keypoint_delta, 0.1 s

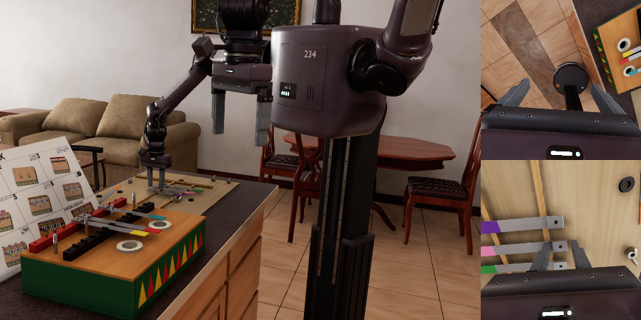R -303 516 1650, 0 100 0, -95 0 32, 38. L 5 136 766, 0 100 0, -63 0 78, 110. Base. Camera 548, 1 24 97, 100 -5 0

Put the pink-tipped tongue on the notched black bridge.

R499500499465501513537501489 L500500500499500500499500500 B500500500
